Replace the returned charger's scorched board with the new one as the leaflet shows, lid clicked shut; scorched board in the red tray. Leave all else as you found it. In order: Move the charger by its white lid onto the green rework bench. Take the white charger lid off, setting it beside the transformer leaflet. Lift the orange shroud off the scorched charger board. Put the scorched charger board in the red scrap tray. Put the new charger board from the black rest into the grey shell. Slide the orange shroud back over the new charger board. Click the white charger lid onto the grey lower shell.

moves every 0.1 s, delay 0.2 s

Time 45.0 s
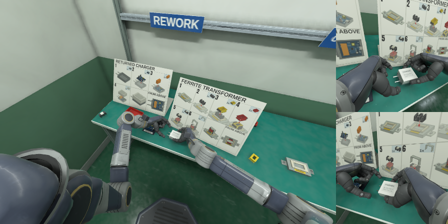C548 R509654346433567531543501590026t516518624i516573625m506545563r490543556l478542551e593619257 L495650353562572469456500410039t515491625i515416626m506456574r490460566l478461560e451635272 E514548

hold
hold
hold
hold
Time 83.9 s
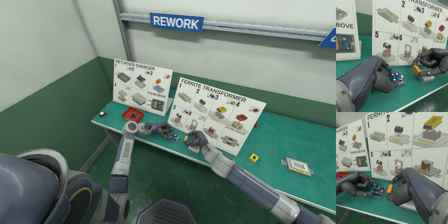C548 R523648339431564534545500590015t515527624i516567625m507545563r490543556l478542551e604614244 L502655349570565471458505409011t515472624i515436625m507456568r490459560l478460555e451636265 E514548

L498500500500500502500
L499500499502500504500t499496499
L501500499503500505500
L501500499502500505500
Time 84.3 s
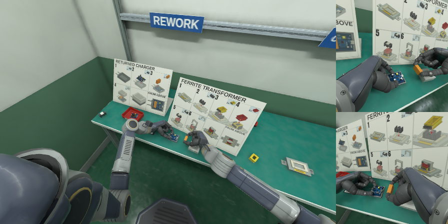C548 R523648339431564534545500590015t515527624i516567625m507545563r490543556l478542551e604614244 L501655349567568470458502409011t516472625i515436625m507456568r490459560l478460555e451636266 E514548

L501500499502500505500
hold
hold
hold
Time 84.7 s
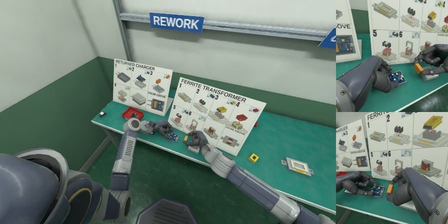C548 R523648339431564534545500590015t515527624i516567625m507545563r490543556l478542551e604614244 L502655349562573472457502410011t515472625i515436625m507456568r490459560l478460555e451636266 E514548

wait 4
R496500501 Lt499498500i500502500
R491501504500499500500 Lt500501500i500501500
R484502508500497500500 Lt500502500i500499500
R479502511500496500500t502510498 Lt500503500i500497500
